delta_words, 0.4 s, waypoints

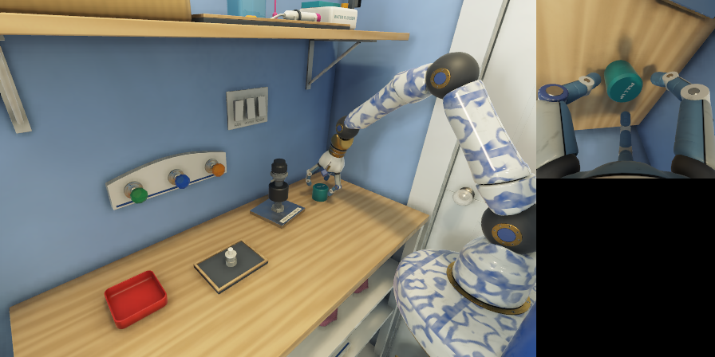R 211 489 935, -18 95 26, -51 -31 80, 79, tips 0 -47 146, 42 24 146, -41 24 146. Camera 552, 1 45 89, 100 -2 0

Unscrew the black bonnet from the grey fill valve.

R left 19 up 54 near 23 tipnear 4 cw 15 close 10t500505500i496498500m504498500
